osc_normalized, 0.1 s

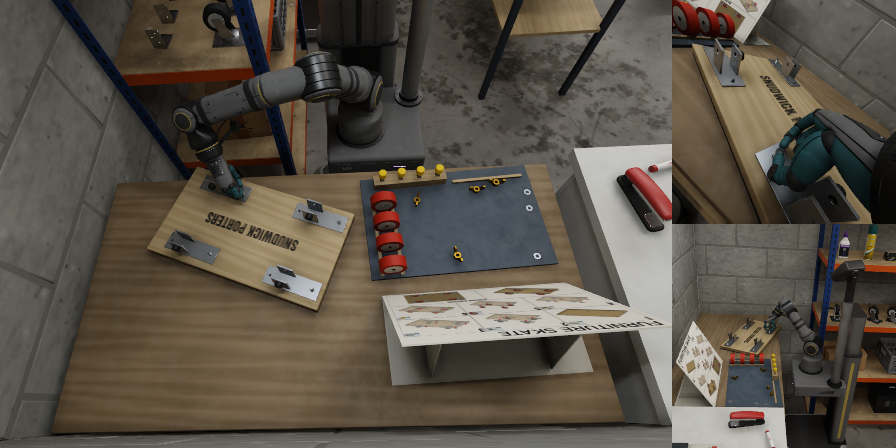R 322 -317 43, -5 27 -96, 99 16 0, 4, tips 14 25 91, 16 48 92, 5 37 56. Base. Camera 842 -33 890, -44 -4 -90, 1 100 -5

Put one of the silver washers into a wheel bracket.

[-0.002, 0.002, -0.002, 0.000, 0.000, 0.000, 1.00, 0.000, 0.000, 0.000, 0.000, 0.000, 0.000, 0.000, 0.000, 0.000, 0.000, 0.000, 0.000]
